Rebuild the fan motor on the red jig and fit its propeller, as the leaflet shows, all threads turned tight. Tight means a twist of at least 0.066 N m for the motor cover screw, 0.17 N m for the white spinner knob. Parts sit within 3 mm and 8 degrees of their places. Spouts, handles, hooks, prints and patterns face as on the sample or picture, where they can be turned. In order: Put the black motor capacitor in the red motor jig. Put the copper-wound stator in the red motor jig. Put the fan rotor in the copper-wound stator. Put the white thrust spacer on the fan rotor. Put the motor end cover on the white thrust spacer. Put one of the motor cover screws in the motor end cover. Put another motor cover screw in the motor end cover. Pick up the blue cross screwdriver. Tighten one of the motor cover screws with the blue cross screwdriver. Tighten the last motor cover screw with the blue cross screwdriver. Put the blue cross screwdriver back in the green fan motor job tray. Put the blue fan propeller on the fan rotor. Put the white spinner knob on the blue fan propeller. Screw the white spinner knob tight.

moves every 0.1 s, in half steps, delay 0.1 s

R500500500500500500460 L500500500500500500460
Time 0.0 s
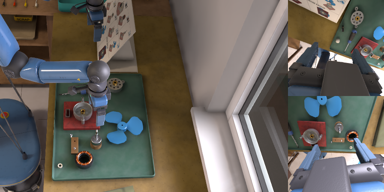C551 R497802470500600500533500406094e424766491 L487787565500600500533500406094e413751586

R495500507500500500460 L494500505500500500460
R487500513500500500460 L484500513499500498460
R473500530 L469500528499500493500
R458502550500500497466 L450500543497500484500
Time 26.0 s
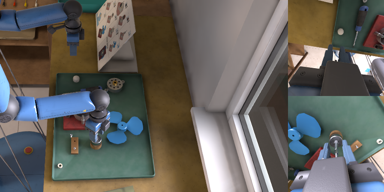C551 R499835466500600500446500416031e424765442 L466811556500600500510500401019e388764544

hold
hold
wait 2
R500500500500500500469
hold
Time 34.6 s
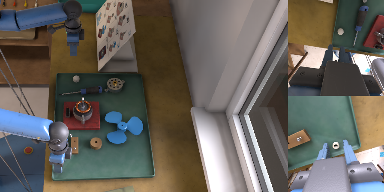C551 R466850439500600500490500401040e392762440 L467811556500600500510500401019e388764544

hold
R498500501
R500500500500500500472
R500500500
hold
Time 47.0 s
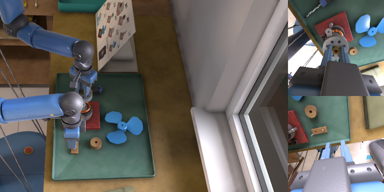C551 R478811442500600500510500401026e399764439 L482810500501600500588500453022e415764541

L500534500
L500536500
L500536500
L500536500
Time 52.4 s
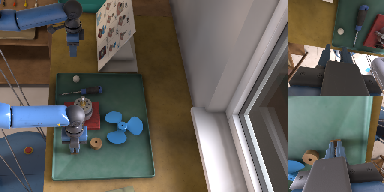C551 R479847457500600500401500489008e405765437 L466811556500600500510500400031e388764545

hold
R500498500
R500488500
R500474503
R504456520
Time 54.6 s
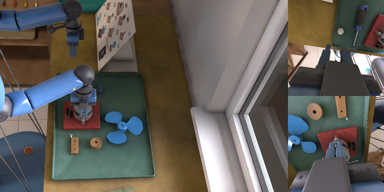C551 R484827487499600500401499489008e419765442 L466811556500600500510500400031e388764545

R500510500
R500510500
R500510500
R500510500
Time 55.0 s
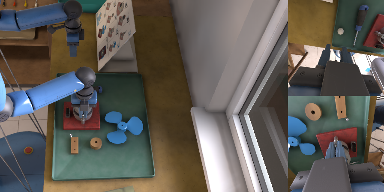C551 R484830487498600500401498489008e419765442 L466811556500600500510500400031e388764545

R500510500
R500510500
R500508500
R500500500
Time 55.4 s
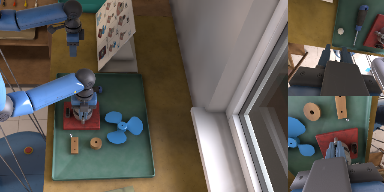C551 R484832487498600500401498489008e419765442 L466811556500600500510500400031e388764545

hold
hold
hold
hold
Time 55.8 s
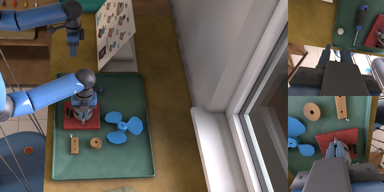C551 R484832487498600500401498489008e419765442 L466811556500600500510500400031e388764545

hold
R500500500500500500509
hold
hold
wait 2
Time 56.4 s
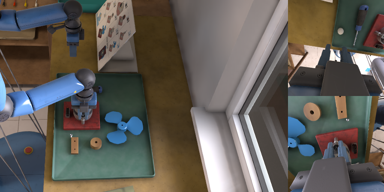C551 R484832487498600500401498489016e419765442 L466811556500600500510500400031e388764545

hold
R500486500
R499472498500498500500
R495458494500490500500
R492452491500476500500
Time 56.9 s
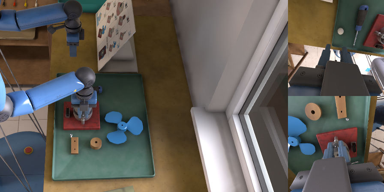C551 R484829487498600500401498488017e419765442 L466811556500600500510500400031e388764545

R492470491500444500500
R492494491500414500500
R491506492501402502500
R490512490501400502500
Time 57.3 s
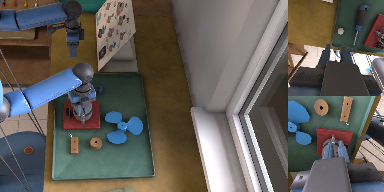C551 R482822485499600499414498450017e417765441 L466811556500600500510500400031e388764545

R489514486500398500500
R489516486502398499500
R488516489503400500500
R487516487500400500500
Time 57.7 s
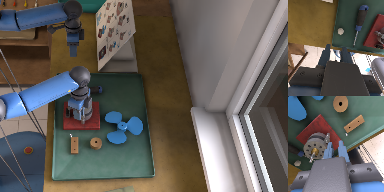C551 R480825482499600499474499403017e414765438 L466811556500600500510500400031e388764545

R489516486500398500500
R487516487500398500500
R487518487500400500500
R487516487500398500500
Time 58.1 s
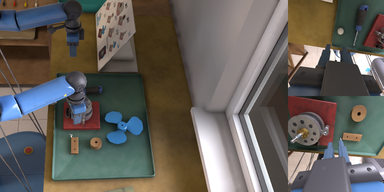C551 R477829479500600499549499413017e410765436 L466811556500600500510500400031e388764545

R489516486501398502500
R487516487501400502500
R490514490502408499500
R492514491502422499500
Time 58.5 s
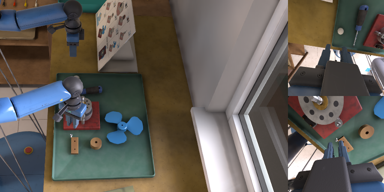C551 R474833477500600500596500472017e407765435 L466811556500600500510500400031e388764545

R495520494500454500500
R497524497500484500500
R499514498
R500504500
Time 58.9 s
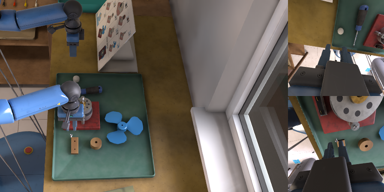C551 R473837475500600500600500509017e406765434 L466811556500600500510500400031e388764545

hold
hold
R498500501500500500514
hold
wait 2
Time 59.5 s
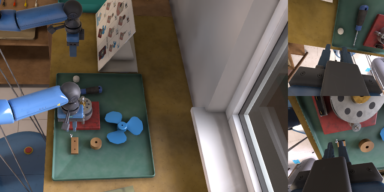C551 R473838475500600500600500509020e406765434 L466811556500600500510500400031e388764545

hold
hold
hold
R500508500
R500518500
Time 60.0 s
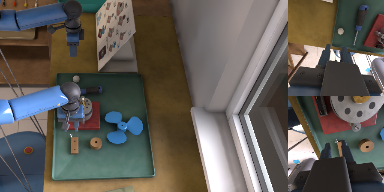C551 R473838475500600500600500509031e406765434 L466811556500600500510500400031e388764545

R500532500
R500540500
R500532500
R500520500
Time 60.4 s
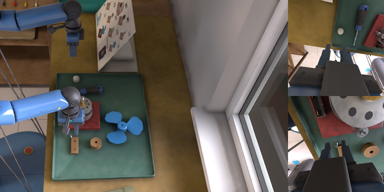C551 R473845475500600500600500509031e407765435 L466811556500600500510500400031e388764545

R500510500
hold
hold
R500498500500500500475
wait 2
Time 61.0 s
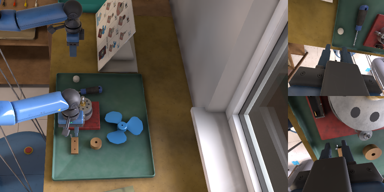C551 R473847475500600500600500509031e408765435 L466811556500600500510500400031e388764545

hold
hold
hold
hold
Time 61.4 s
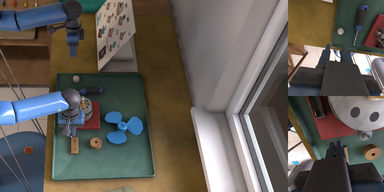C551 R473847475500600500600500509008e408765435 L466811556500600500510500400031e388764545

hold
R500498500
R500488500
R500474500
R500448500
R501426502
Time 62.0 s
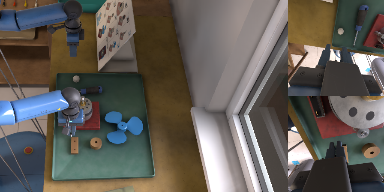C551 R473844475500600500600500509007e407765435 L466811556500600500510500400031e388764545

R502412509
R504408520
R508416542
R513430567
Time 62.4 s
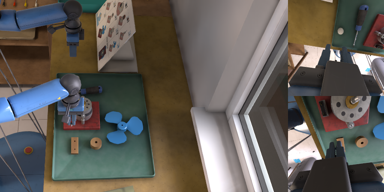C551 R474826477500600501600500509007e406765434 L466811556500600500510500400031e388764545

R517446581
R519456590
R519462593500498500500
R517470591
